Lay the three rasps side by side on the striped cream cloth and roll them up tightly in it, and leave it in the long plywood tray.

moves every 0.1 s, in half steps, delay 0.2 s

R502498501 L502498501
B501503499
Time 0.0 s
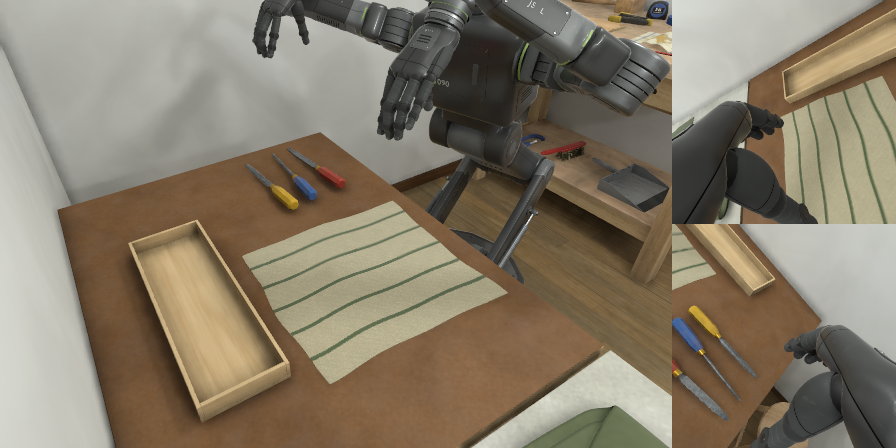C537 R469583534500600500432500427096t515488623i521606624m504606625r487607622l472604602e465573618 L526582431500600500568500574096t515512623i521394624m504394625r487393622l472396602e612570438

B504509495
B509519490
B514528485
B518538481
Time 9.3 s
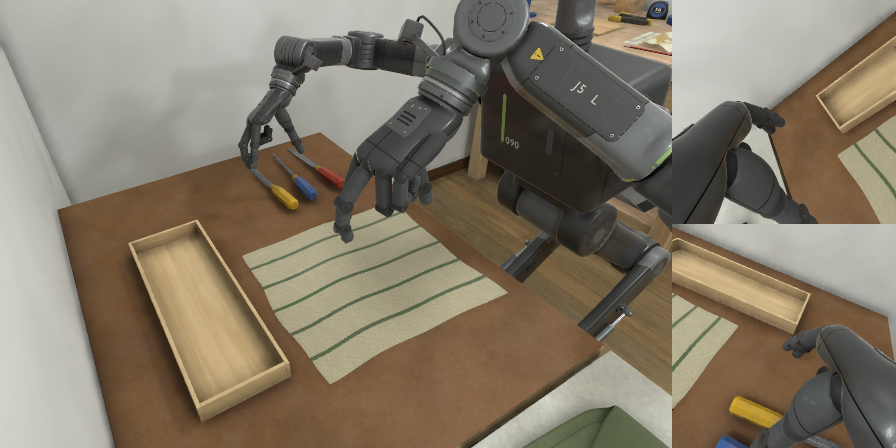C537 R465625478520593468417499445096t515488623i524605624m506606625r490540567l479539560e516599573 L512582366500600500587500550096t515512623i523394624m506394625r490460566l478461560e596570346

hold
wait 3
R503494497
hold
hold
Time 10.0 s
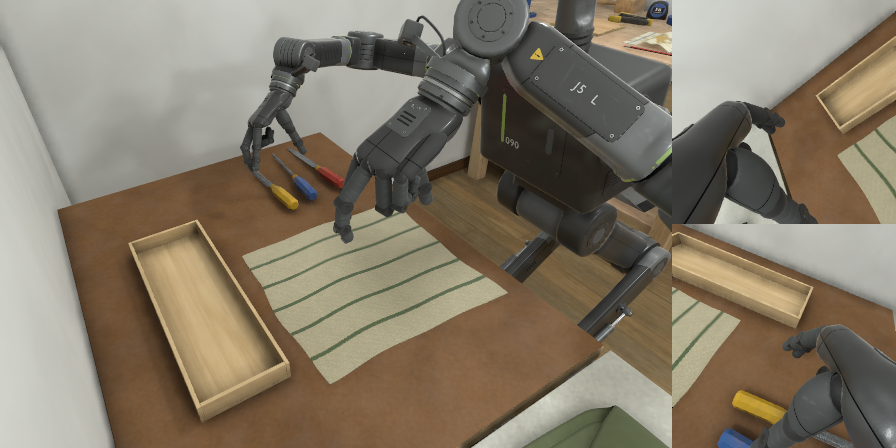C537 R465625478521593468417500445096t515488623i524605624m506606625r490540567l479539560e516599573 L512582366500600500587500550096t515512623i523394624m506394625r490460566l478461560e596570346

hold
R504506501t500505501i500491501m500494500 L521510501500510500500t500495501i501509501m500506500
R504516501t500511501i500486501m500489500 L540522501500520500500t500489501i501514501m500511500
R504526499502500501500t500511501i500486500m500488500 L561532500500528500500t500489501i500514501m500512500
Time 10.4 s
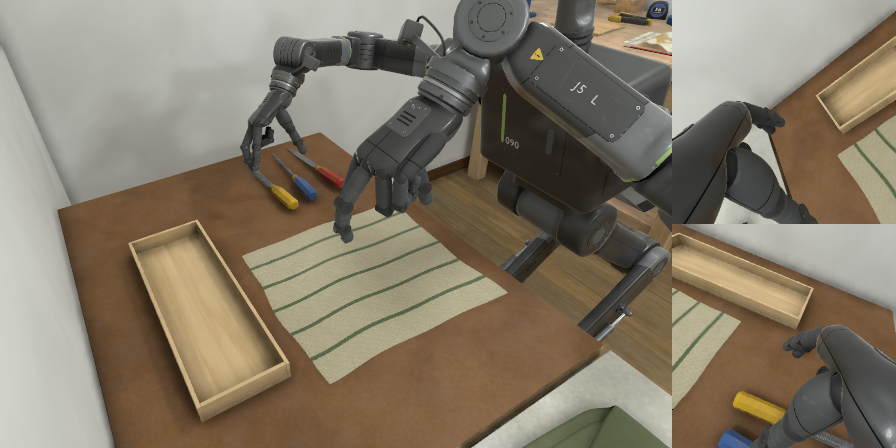C537 R465626478521593468417500445096t515489623i524603625m506605625r490540567l479539560e516599573 L513582366500600500588500548096t515511623i523397625m506395625r490460566l478461560e597571346

R504530499t500513500i500489500m500488500 L573538502500534500500t500487500i500511500m500512500
R504534499t500512500i500495500m500488500 L578542501502538501500t500488500i500512500m500512500
R502534501t500511500i500494500m500489500 L577542503502540501500t500487500i500510500m500512500
R502536501t500506500i500495500m500495500 L577542503500540500500t500494500i500504500m500506500
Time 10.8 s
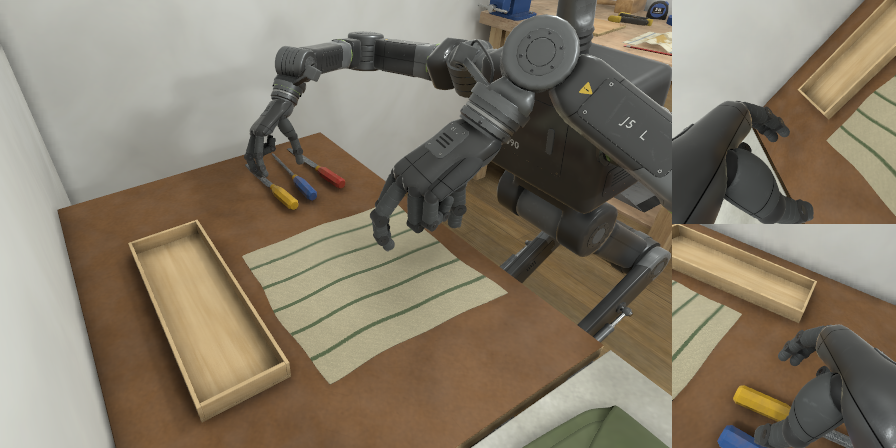C537 R466632478521593469417500445069t515504624i524587625m506589625r490540567l479539560e516600573 L527590366500600500596500527068t515496624i524414626m506411625r490460566l478461560e611579339

R502534501i500499500 L577544503501540498500t500496500i500503500m500505500e589534488
R502530501t500510499i500495500m500496499r500501498l500501498 L577544503501540498500t500499500i500501500m500501500e593528494
R502522501t500502500i500499500m500499500r500501499l500501499 L575542502502540501500t500491499i500506499m500505499r500500499l501500498
R502516501t500507500i500495500m500495500r500501498l500501499 L575542502502538501500t499500500i500501500m500501500r499500500l501500500
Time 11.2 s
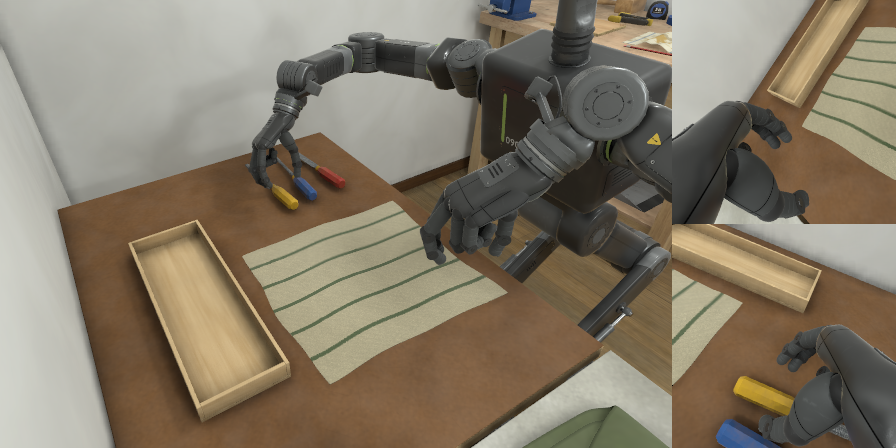C537 R466639478521593469417500445056t515512624i524583625m506583625r490540566l479539560e517601574 L542600367500600499600500498054t515488624i524420626m506419625r490460566l478461560e630587336

R500508500t500496500i500501500m501501500r500500501l500500501 L577542503501538498500t500492500i500504500m500505500r500500499l500500499
R500504500t500496500 L577542503501538498500t500502500i500497500m500500501r500500501l500500501
Rm500502500 L575542502500538500500t500501500i500498500
L564536503502534501500
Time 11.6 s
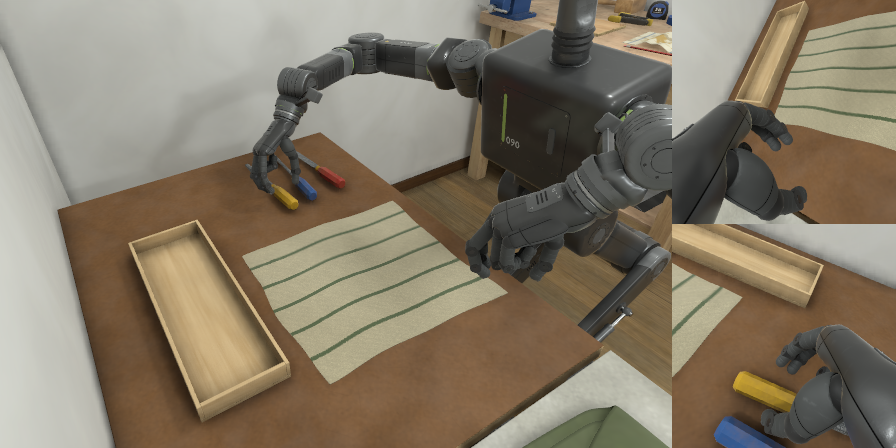C537 R465642478521593469417500445053t515513624i524581625m506582625r490540566l478539560e517602574 L558609367500600500596500471045t515483624i524423625m506422625r490460565l479461559e648591338

L554530503502528501500
L537520502501520498500
L525512500501512498500
L513506500
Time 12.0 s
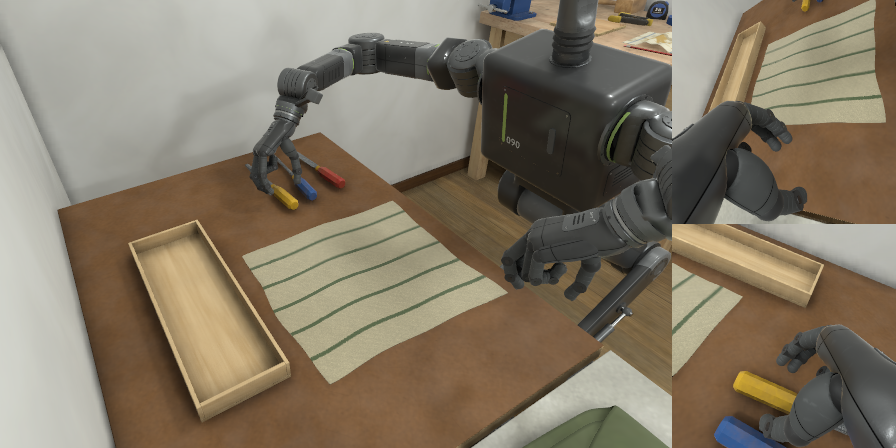C537 R466642478521593469417500445056t515511624i524582625m506582625r490540566l478539560e517602574 L569615368500600500588500452050t515486624i524421625m506421626r490460566l479461560e661591343

L504502499500502500500
hold
hold
hold
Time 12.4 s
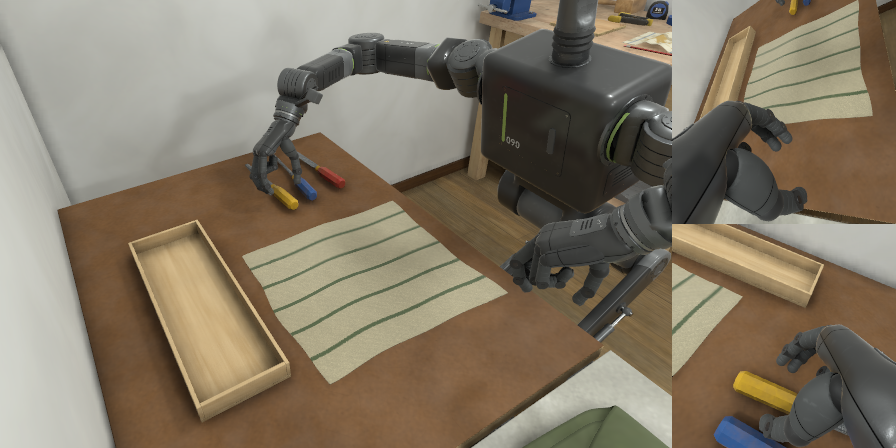C537 R465642478521593469417500445056t515511624i524582625m506582625r490540566l478539560e517602574 L570616368500600500586500450050t515486624i524421625m506421626r490460566l479461560e663591343

hold
L502496501
R501500503
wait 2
R500498500
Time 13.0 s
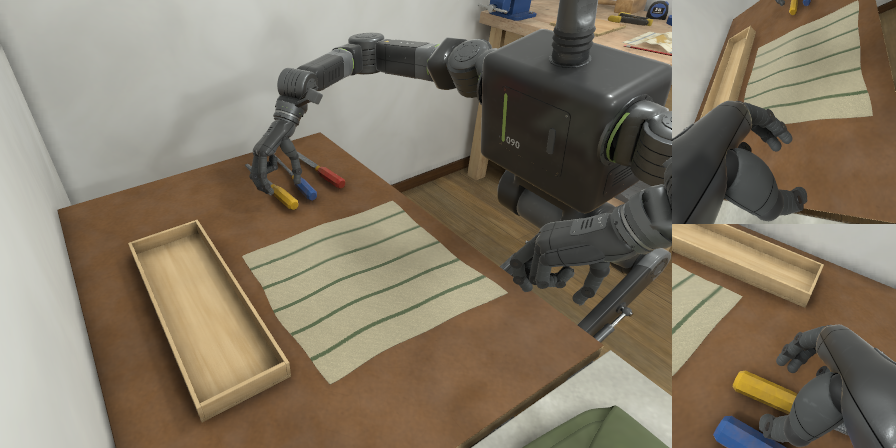C537 R465642479521593469417500445056t515511624i524582625m506582625r490540566l478539560e517602574 L570616368500600500586500450050t515486624i524421625m506421626r490460566l479461560e663591343

hold
R501500498t500506500i500495500m500495500
R501504498500498500500
R501508498i500495500m500495500
R501510498t500504500i500499500m500499500
R503510499t500509499i499496499m500496499r500500498l501500498
R502510501t500501500i500499500m500499500r500499500l501500500
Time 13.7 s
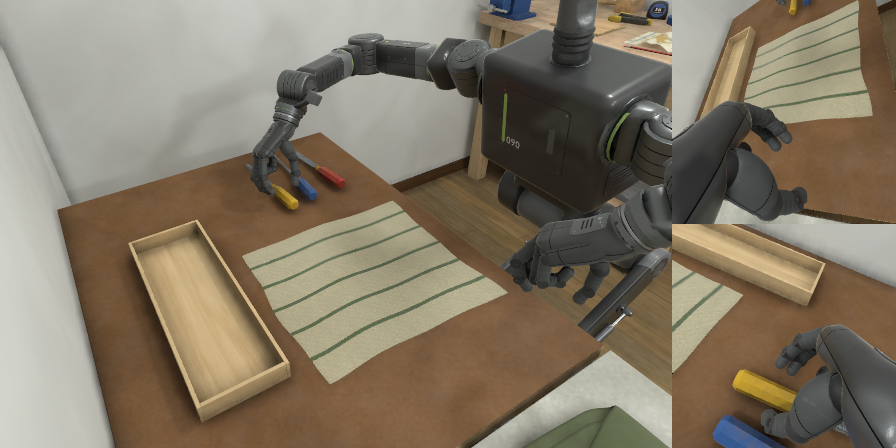C537 R465644478521593469417500444045t515517624i524577625m506577625r490540566l478539560e517602573 L570616368500600500586500450050t515486624i524421625m506421626r490460566l479461560e663591343

R502510501t500498500r500500501
R500510500r500500501
R500510500i500501500
R502510501
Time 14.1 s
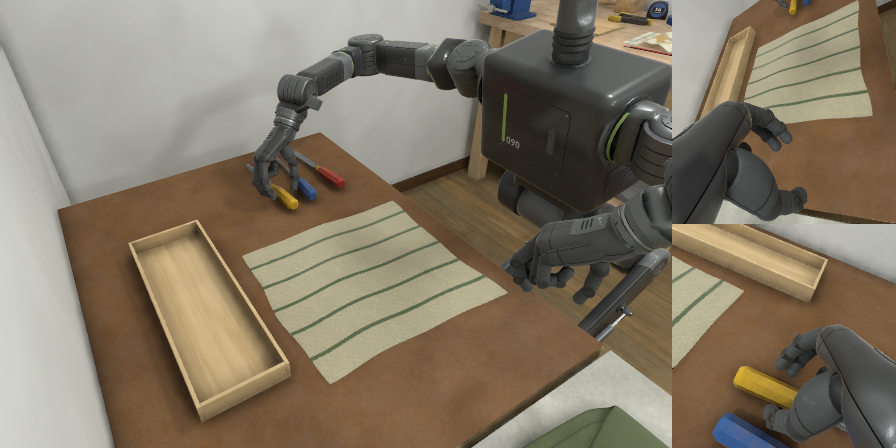C537 R465646478521593469417500444042t515519624i524576625m506576625r490540566l479539560e517603573 L570616368500600500586500450050t515486624i524421625m506421626r490460566l479461560e663591343

R502510501
R502510501
R500510500
R500510500
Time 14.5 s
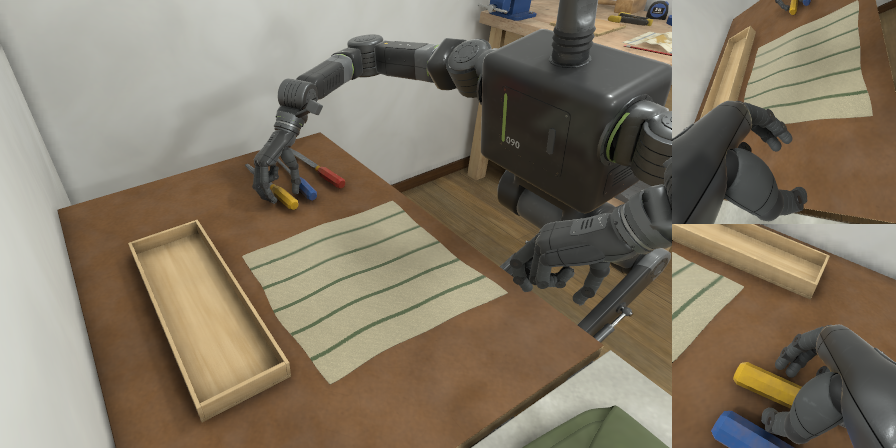C537 R465649478521593469417500444044t515518624i524577625m506576625r490540566l479539560e517603573 L570616368500600500586500450050t515486624i524421625m506421626r490460566l479461560e663591343

R502498501
Rm500502501
hold
hold
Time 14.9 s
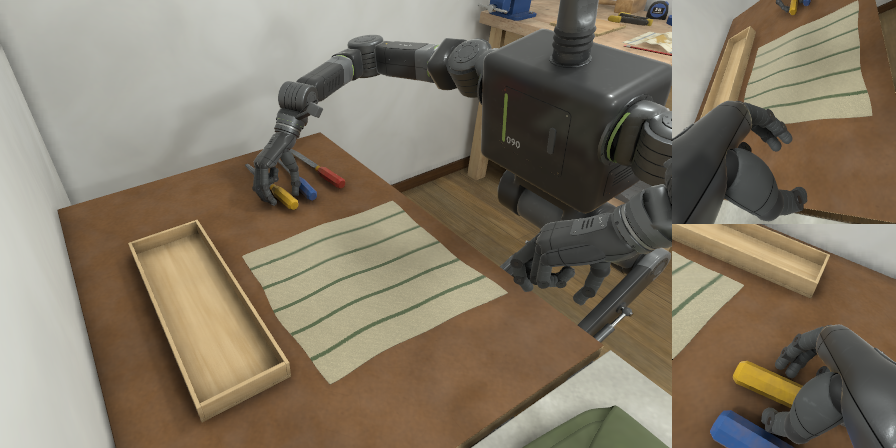C537 R465649478521593469417500444044t515518624i524577625m506576625r490540566l479539560e517603573 L571616368500600500586500450050t515486624i524421625m506421626r490460566l479461560e663591343

hold
Rm500501501
Rt500501500i500499500m500499500
R500498500498498499500t500505500i500495500m500496500
R499498502m500495500
Ri500495500
R501498503t500503500i500495500m500495500
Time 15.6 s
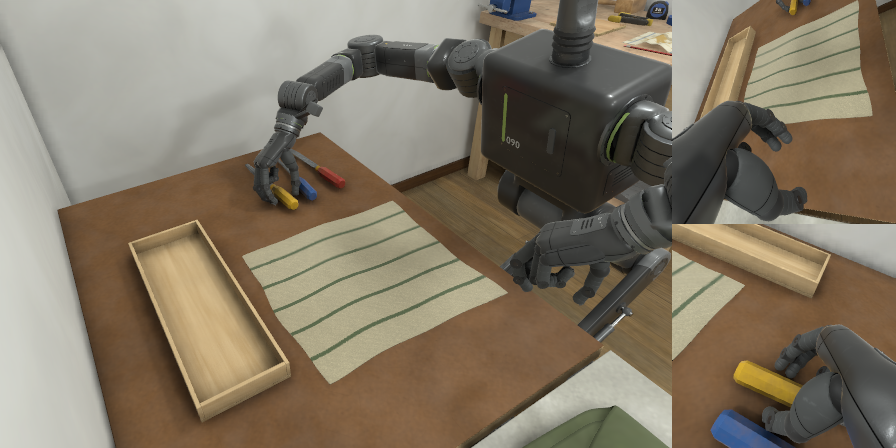C537 R465649478521593469418500443037t515521624i524573625m506573625r490540566l479539560e517603574 L570616368500600500586500450050t515486624i524421625m506421626r490460566l479461560e663591343

Rt500503500m500495500
Rt500503500i500495500m500495500
Rt500503500i500495500m500495500
Rt500504500i500495500m500495500
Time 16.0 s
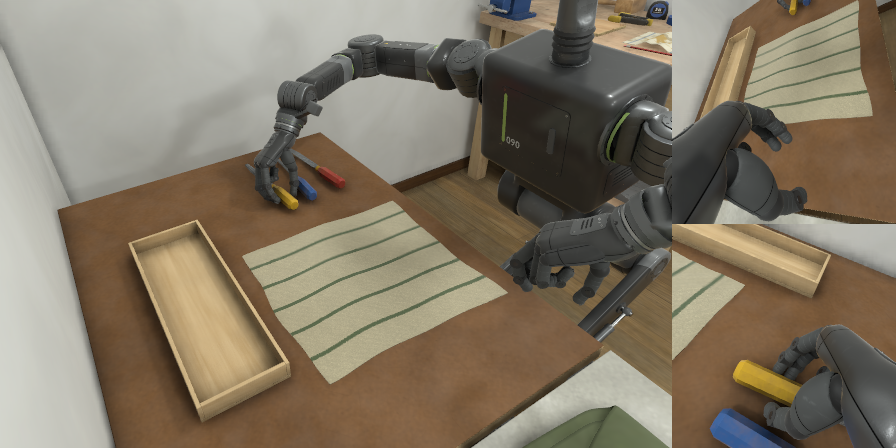C537 R465649478521593469418500443028t515524624i524568625m506567625r490540566l479539560e517603574 L570616368500600500586500450050t515486624i524421625m506421626r490460566l479461560e663591343

Ri500495500m500495500
R502496501t500499500i500495500m500498500
R502476501t500509498i499496499m500496498r500500499l500500499
R503450499t502522494i498491497m500491496r500500497l500500497
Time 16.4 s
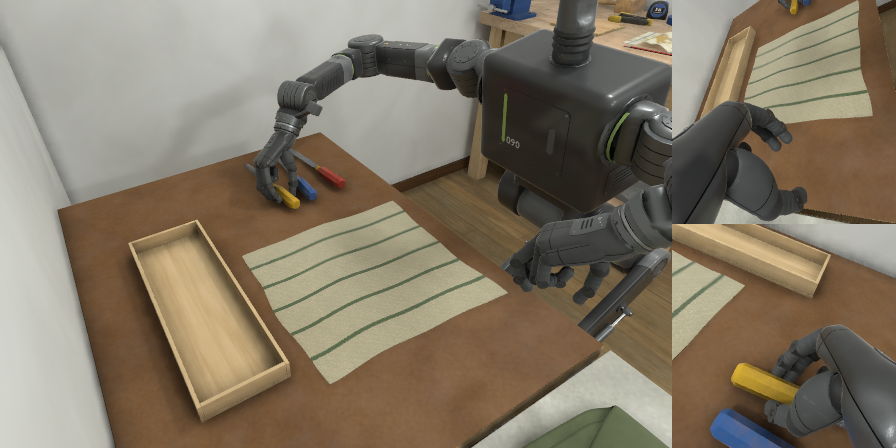C537 R465649478521593469418500443023t515525624i524563626m506563626r490540566l479539560e517603574 L570616368500600500586500450050t515486624i524421625m506421626r490460566l479461560e663591343

R508424488t504534487i498487494m499487493
R522414472t504531488m499486494r500500497
R541432448t504532487i498484494m499484493r500500497l501500498
R557462426500502500500t503531488l501501498
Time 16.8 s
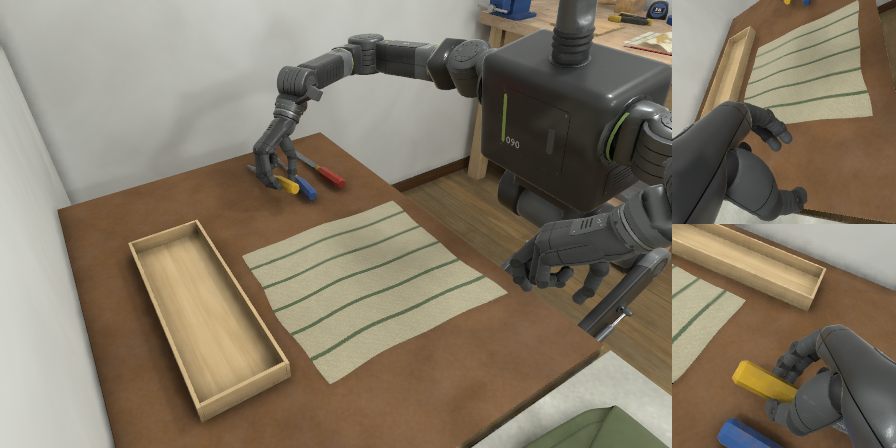C537 R467636476521592469418500443019t515529624i524563625m506563625r490540563l479539557e516602573 L570616368500600500586500450050t515486624i524421625m506421626r490460566l479461560e663591343

R565486414r500500497l501501498
R568494411500502500500r500500497l500500498
R568496413500502500500e455518432
R568496413500502500500r500501497l500500498
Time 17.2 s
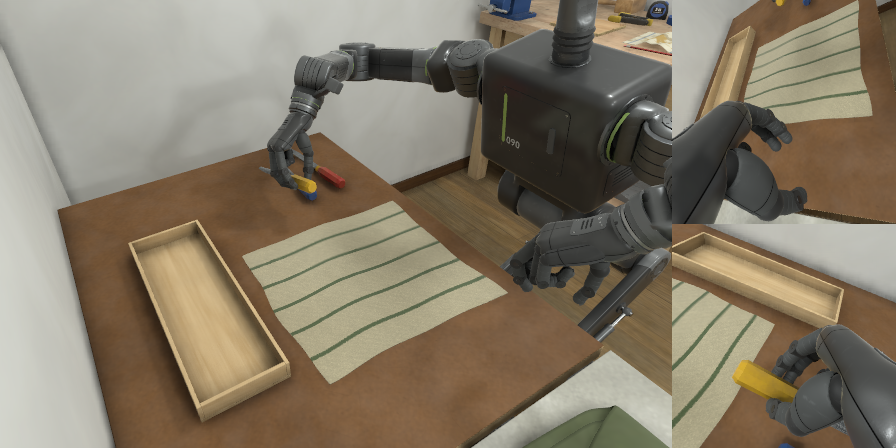C537 R480631459521592468417500445019t515528624i524562625m507563625r490540560l479540554e508606563 L570616368500600500586500450050t515486624i524421625m506421626r490460566l479461560e663591343

R569496414499502502500
R570498412500502500500
R568496413500502500500t504531487r499501499l500501499
R568496411500502500500
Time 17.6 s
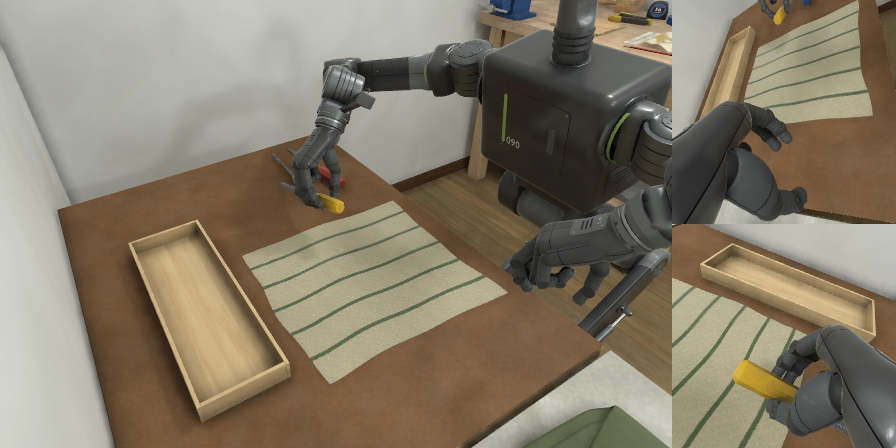C537 R494631441520592468416500446019t515528624i524562625m507563625r491541557l479540552e499610546 L570616368500600500586500450050t515486624i524421625m506421626r490460566l479461560e663591343

R568496413500504500500
R569496416r500501499l500501499e484504380
R569498416501502503500e492498381
R567500415501502503500e503500380
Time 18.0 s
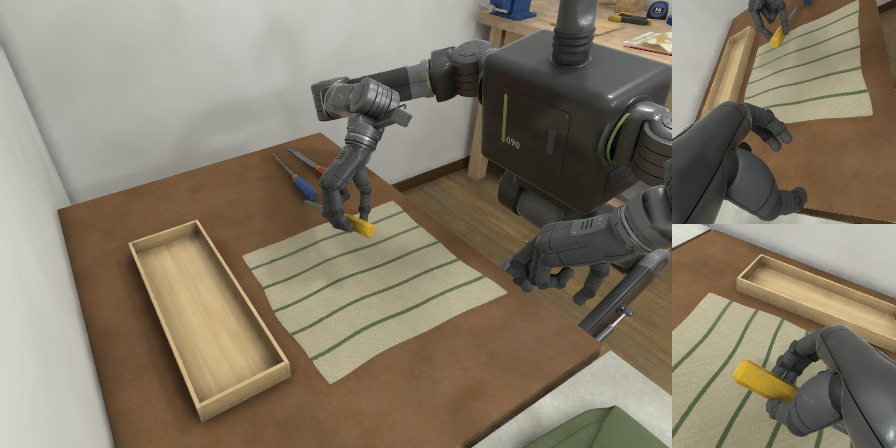C537 R508631422520592468415500448019t515529624i524562625m507563626r490542557l478541552e494613521 L570616368500600500586500450050t515486624i524421625m506421626r490460566l479461560e663591343

R562520422500502500500e512512396
R552546435e518528422
R532564462500502500500e518538460
R513568486e513538492
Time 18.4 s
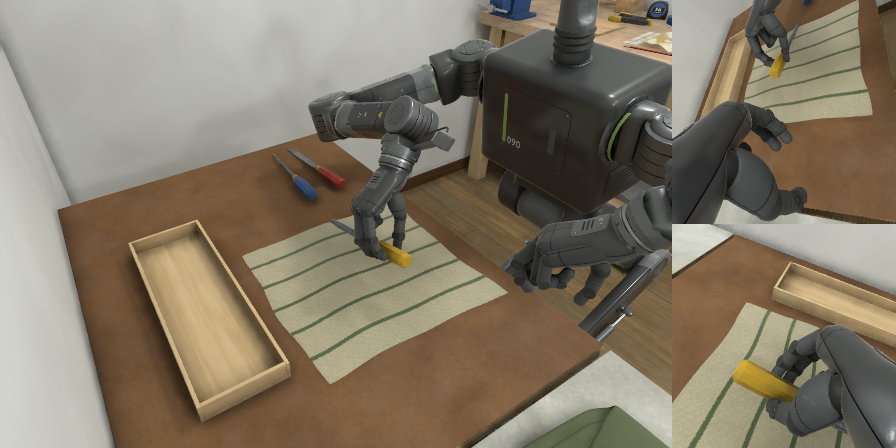C537 R520636405519593468414500449019t515529624i524562625m507563626r490542556l478542551e496616500 L571616367500600500586500450050t515486624i524421625m506421626r490460566l479461560e663591343

R502554501
R501538504
R501518503
hold
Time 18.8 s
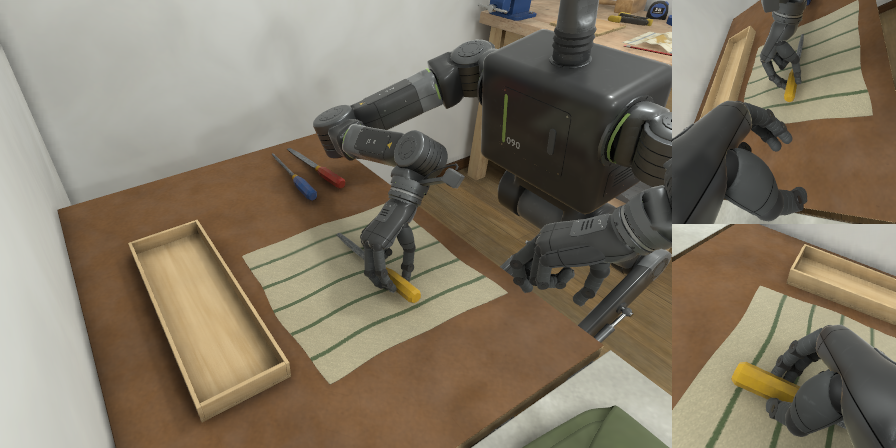C537 R522647403519593468414500449019t515529624i524563625m507563625r490542556l478542551e498622500 L570616368500600500586500450050t515486624i524421625m506421626r490460566l479461560e663591343

R499498502
R499498502498500499500
hold
Rt504526491i498486495m499486494r500501500
R501496503t501512497i499494498m499494498
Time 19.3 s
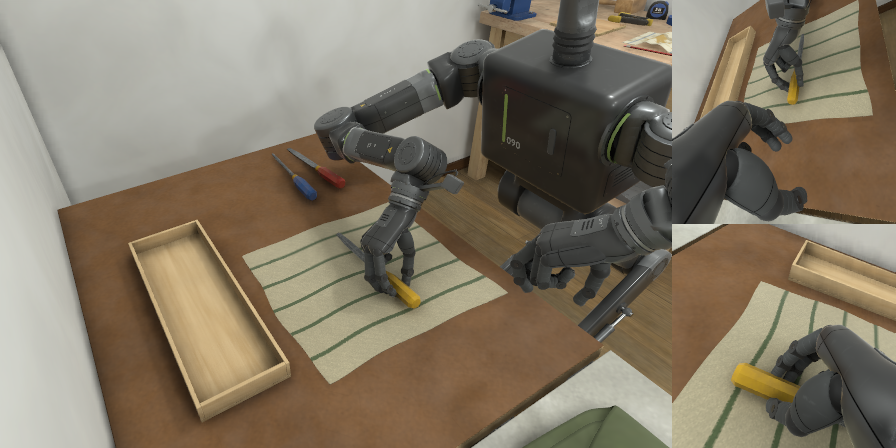C537 R522648403519593468414500449019t515529624i524563625m507562625r490542556l478542551e498623500 L571616368500600500586500450050t515486624i524421625m506421626r490460566l479461560e663591343

Rt500499500i500501500m500501500r500499500
R501492503r500499500
R501490503t500499500i500502500m500502500
R499472502t500499500i500502500m500502500
R501450504t500497500i500505500m500505500
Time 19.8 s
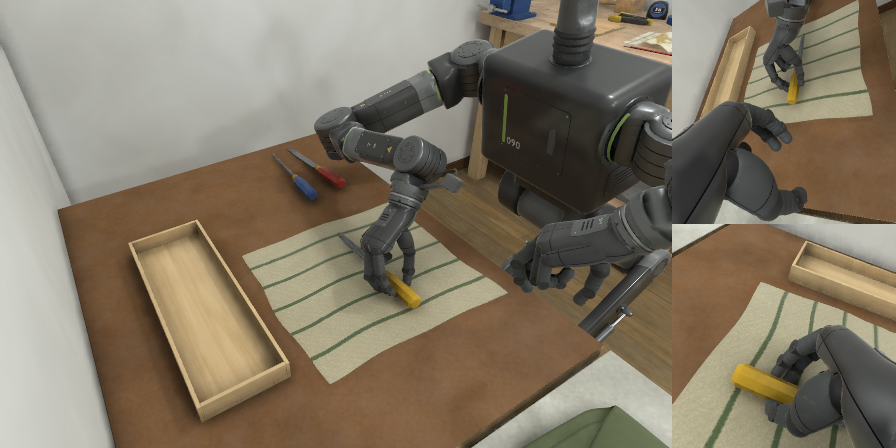C537 R522648403519593467414500449023t515526624i524564625m507564625r490542556l478542551e498623500 L571616368500600500586500450050t515486624i524421625m506421626r490460566l479461560e663591343

R494436525t500491500i500510500m500510500r500498503l500499501
R485434552t500487500i500514500m500514500r500499506l501498505e481462538
R476452578500498500500t500488500i500513500m500513500r500499505l500498504e480468571
R472474596r500500503l501498506e487482599
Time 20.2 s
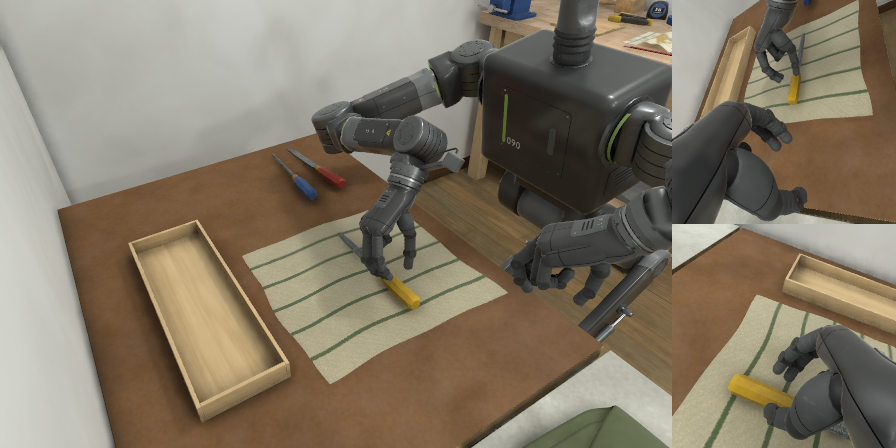C537 R520636408519593467414500449041t515518624i524574625m507574626r490540559l478541552e496617503 L571616367500600500586500450050t515486624i524421625m506421626r490460566l479461560e663591343

R469492604r500500502
R467496603500498500500r500500502l501500504
R467500603500496500500r500500502l500500502
R467500605500496500500r500500502
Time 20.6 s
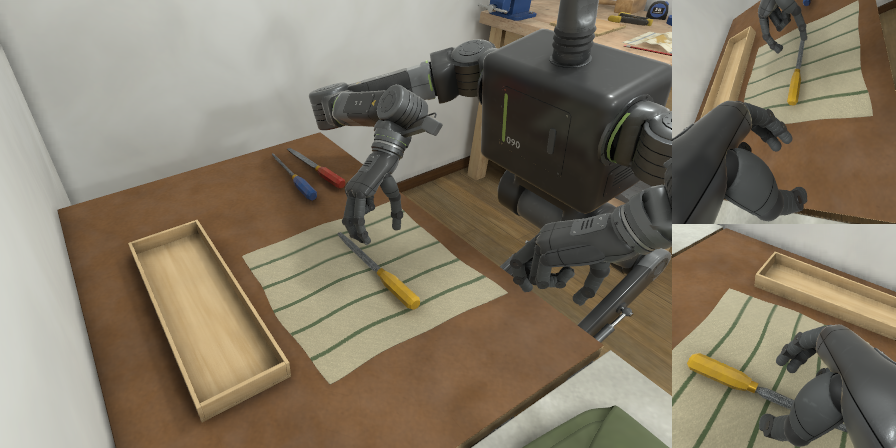C537 R514633428519592467414499448056t515511624i524582625m507582626r490540563l479539558e495614525 L570616368500600500586500450050t515486624i524421625m506421626r490460566l479461560e663591343

R468500605r500500502
R468500605500498500500r500500502e553460636
R467498603500496500500
R468498601
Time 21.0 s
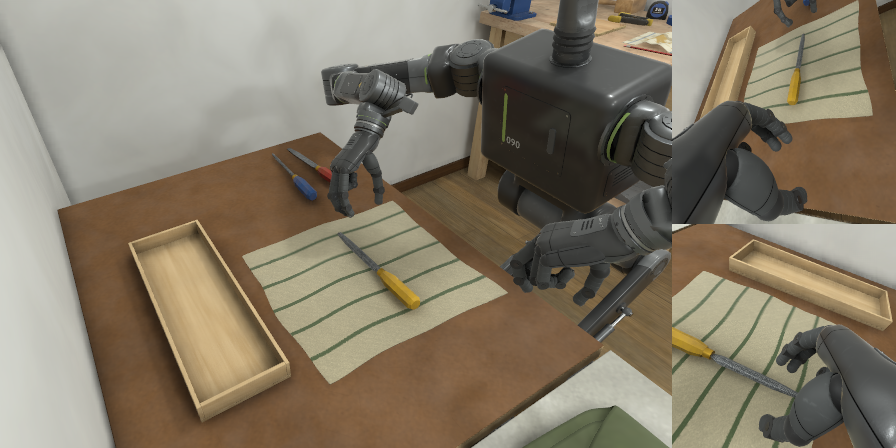C537 R507633449520593467415499447056t515511624i524582625m507582626r490540565l479539559e503609554 L570616368500600500586500450050t515486624i524421625m506421626r490460566l479461560e663591343

R467498603501498498500
R469500604503498499500
R467498605500498500500
R467500605500496500500
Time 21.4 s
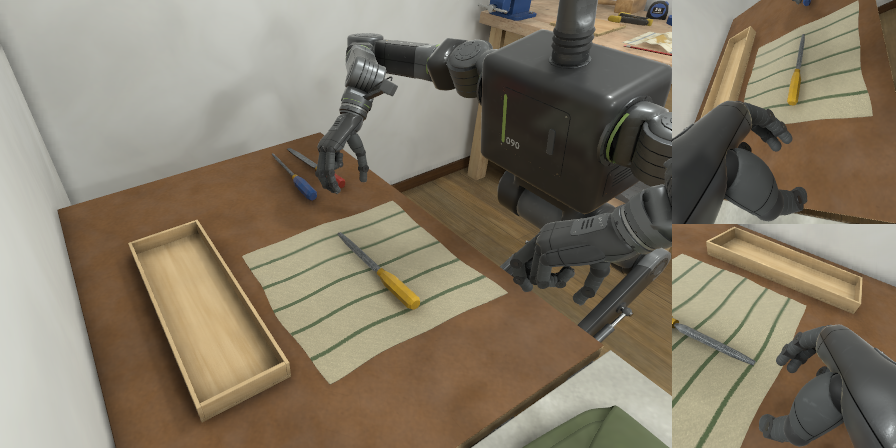C537 R501633470521593468417500445056t515511624i524582625m507582626r490540566l479539559e521597578 L571616368500600500586500450050t515486624i524421625m506421626r490460566l479461560e663591343

R465502602
R466506600500498500500
R472520581
R481534557
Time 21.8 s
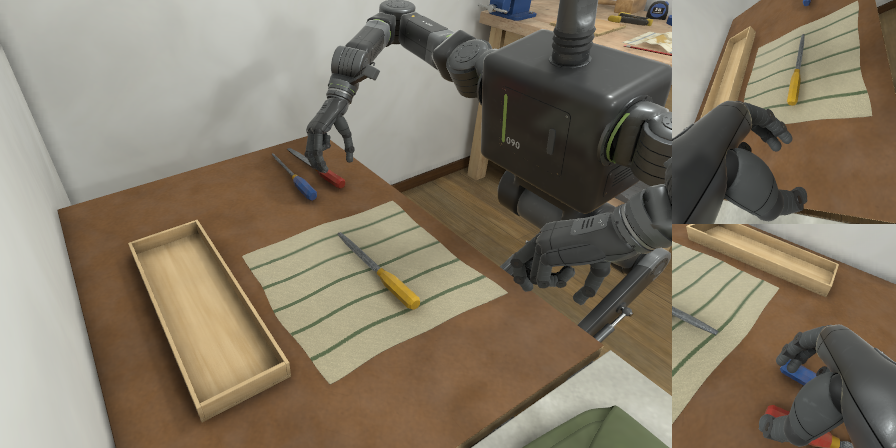C537 R494634492521592468418500443056t515511624i524582625m507582626r490540566l479539559e541583589 L571616368500600500586500450050t515486624i524421625m506421626r490460566l479461560e663591343

R490538528
R497532509502498501500
R499520502
hold
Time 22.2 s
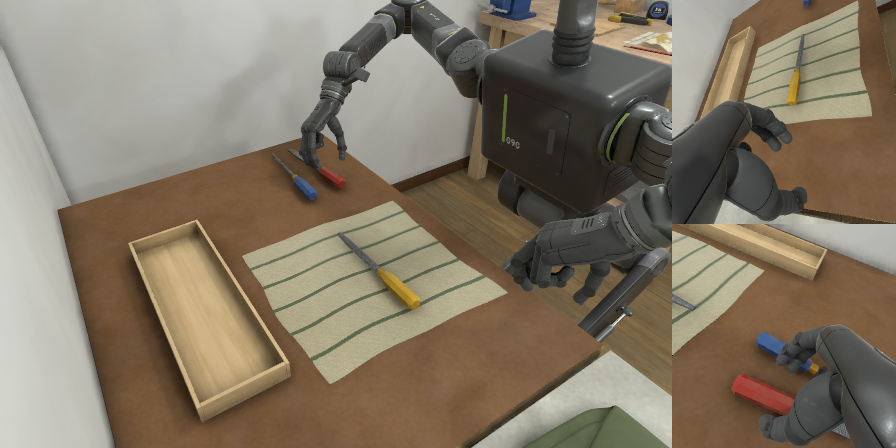C537 R491641500521592469418499443056t515511624i524582625m507582626r490540566l479539559e545579591 L571616368500600500586500450050t515486624i524421625m506421626r490460566l479461560e663591343

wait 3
R501498498
hold
R499500497
hold
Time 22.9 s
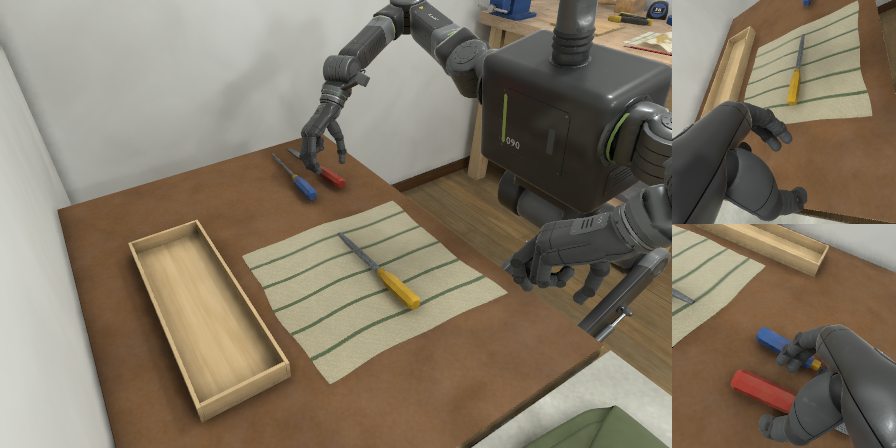C537 R491642500521593469418500442056t515511624i524582625m507582626r490540566l479539559e545580591 L571616368500600500586500450050t515486624i524421625m506421626r490460566l479461560e663591343

hold
R500498500
Rt500502500i500498500m500498500
R503504499t500505500i500495500m500495500
R503512497500498500500t500505500m500495500
R503524497t500505500i500495500m500495500
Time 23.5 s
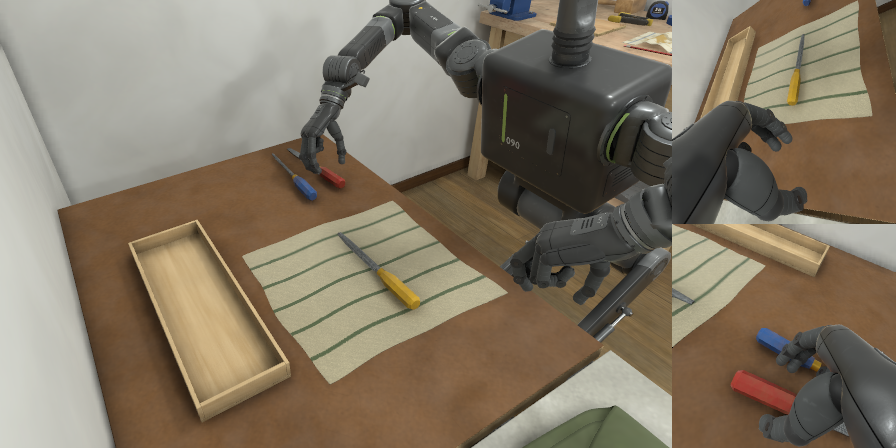C537 R491642499521593469418500443055t515512624i524581625m507581626r490540566l479539559e545580590 L571616368500600500586500450050t515486624i524421625m506421626r490460566l479461560e663591343

R501530498t500504500i500495500m500494500
R501526498t500504500i500495500m500495500
R500516500t500504500i500495500m500494500
Rt500504500i500495500m500494500
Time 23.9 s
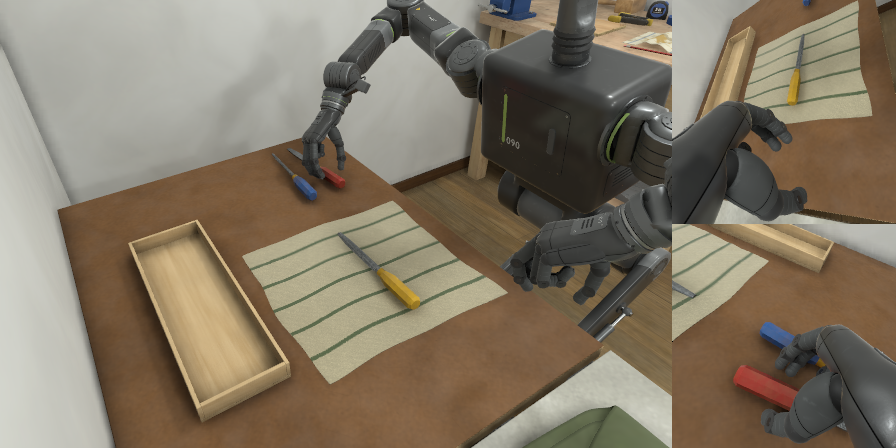C537 R492647499522593469419500442042t515517624i524575625m507574626r490540566l479539559e543581590 L571616368500600500586500450050t515486624i524421625m506421626r490460566l479461560e663591343

R500502500t500504500i500495500m500494500
Rt500504500i500495500m500494500
Rt500504500i500495500m500494500
Rt500504500i500495500m500494500
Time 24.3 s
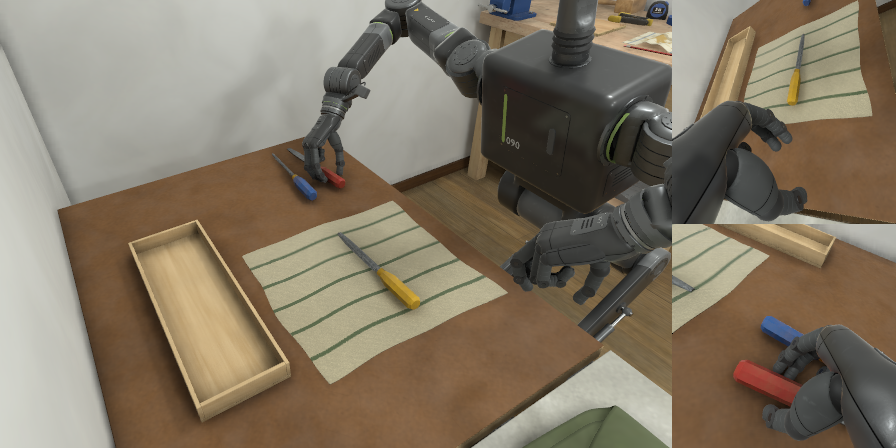C537 R492649499522593469419500442031t515522624i524568625m507567626r490540566l479539559e543581590 L571616368500600500586500450050t515486624i524421625m506421626r490460566l479461560e663591343

Rt500505500i500494500m500494500
Rt499502500i500494500m500499499
R502496501t499500500i500494500
R502476501t500511497i499496498m499494497r500500499e508504503
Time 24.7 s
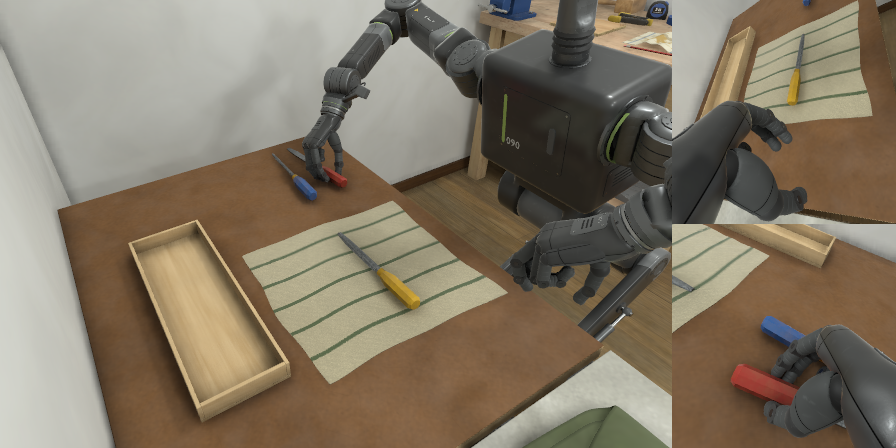C537 R492649499522593469419500442022t515525625i524563626m507562626r490540566l479539559e543581590 L571616368500600500586500450050t515486624i524421625m506421626r490460566l479461560e663591343

R501450498t502524493i498491496m499488496r500500497l501501498
R507424485t504535487i497486494m499484493
R520414467m499483492r500500497l501500497
R536432438501502498500t504533487i497485494r500500497l500500498
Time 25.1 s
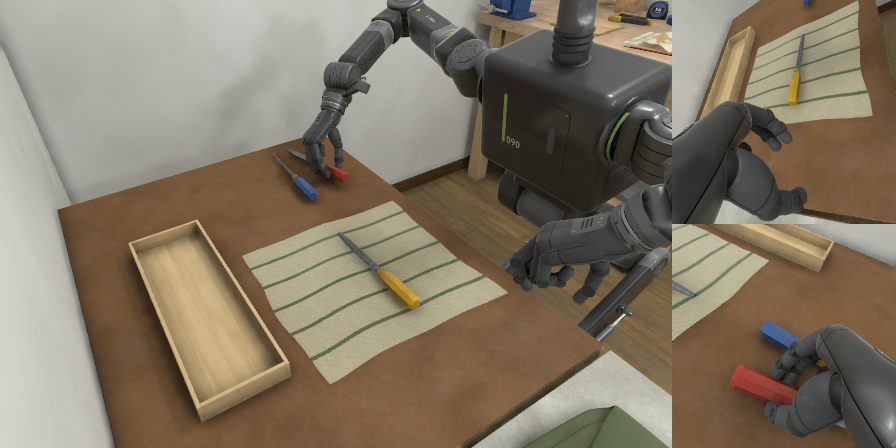C537 R492642499521593469419500442020t515526624i524561625m506561625r490540564l479539558e545581591 L571616368500600500586500450050t515486624i524421625m506421626r490460566l479461560e663591343

R546464414l500500498
R544488395500502500500r500500497l500500498
R532496388500504500500
R527498383m499482491r500500497l500501498
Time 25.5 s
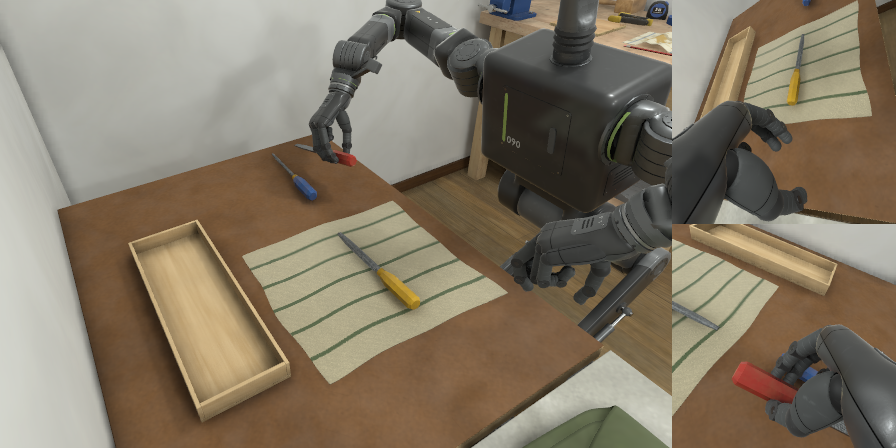C537 R500631485522593469418500443019t515527624i524561625m506561626r490540561l479540556e534588586 L571616368500600500586500450050t515486624i524421625m506421626r490460566l479461560e663591343

R527498383498504499500e379588383
R537496386r500501498l500501498e393572367
R547496393499504502500e409556357
R560496398e424544350
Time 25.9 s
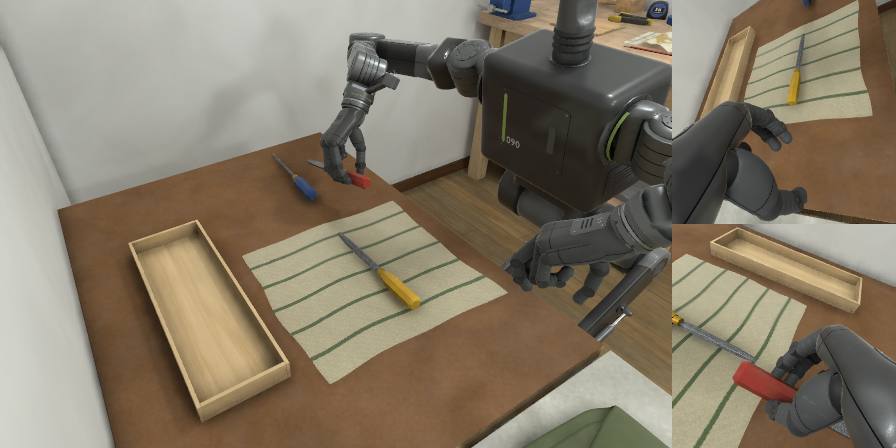C537 R505631461521592468417500445019t515527624i523561625m503560625r491540558l479540553e509606564 L570616368500600500586500450050t515486624i524421625m506421626r490460566l479461560e663591343

R568498405500504500500i498484494r499501499l500501498e440532347
R578496413
R589498418502504501500
R589496418t502533487r500502499
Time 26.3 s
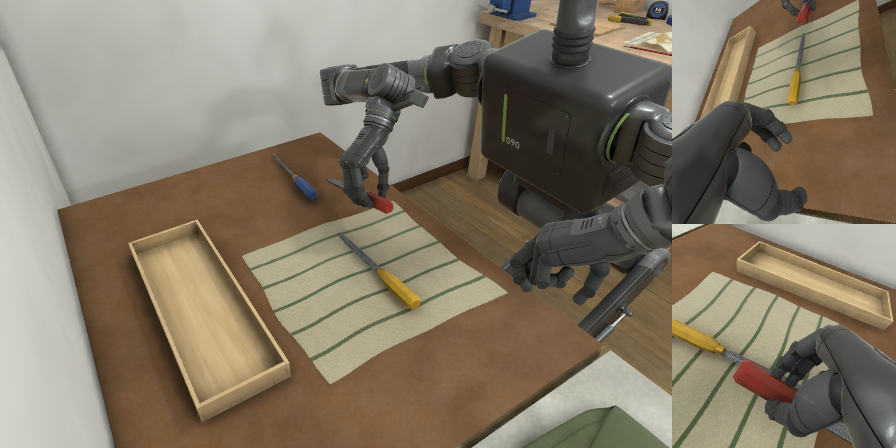C537 R518631440520592468415500447019t515527624i523561625m503560625r490541557l478541551e496613532 L570616368500600500586500450050t515486624i524421625m506421626r490460566l479461560e663591343

R581500418500502500500
R567520421500502500500
R552544429500504500500e525522407
R531564453e522530453
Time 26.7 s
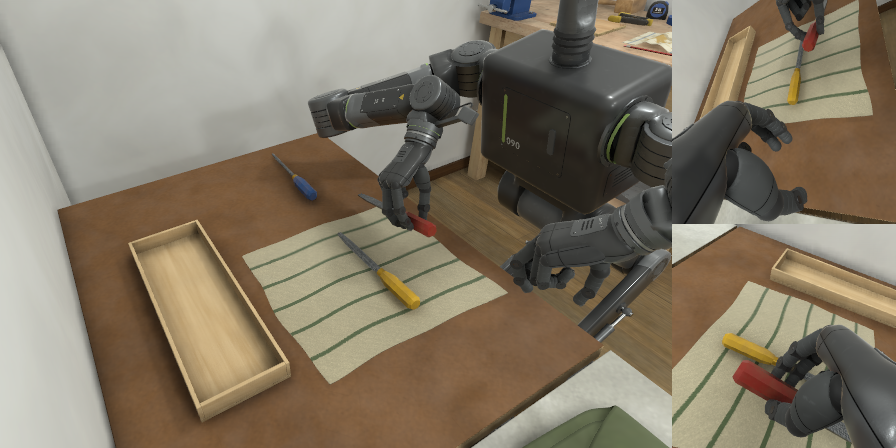C537 R535631422520593468414500449019t515527624i524561625m503560625r490543556l478542551e496616501 L571616367500600500586500450050t515486624i524421625m506421626r490460566l479461560e663591343

R512568483e514536496
R502558501e508534515
R499538504e506520515
R501518503
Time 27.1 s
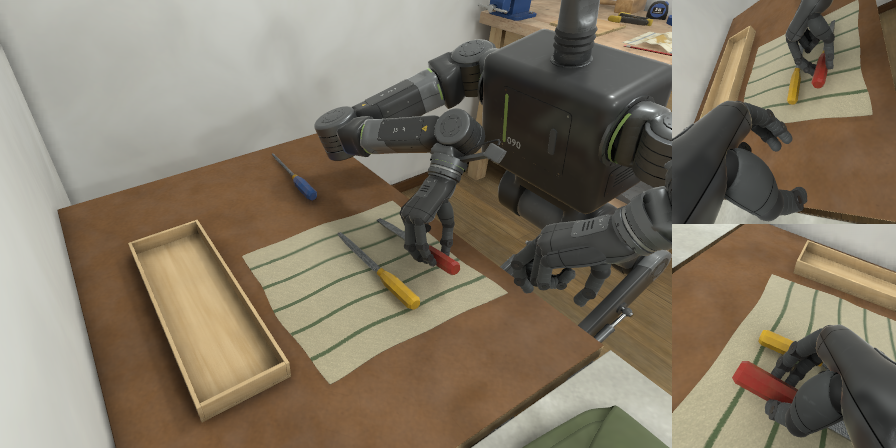C537 R540645414519593468413500450019t515527624i524561625m503560625r490543556l478542551e499623496 L571616368500600500586500450050t515486624i524421625m506421626r490460566l479461560e663591343

R501506503t501533487
hold
hold
hold
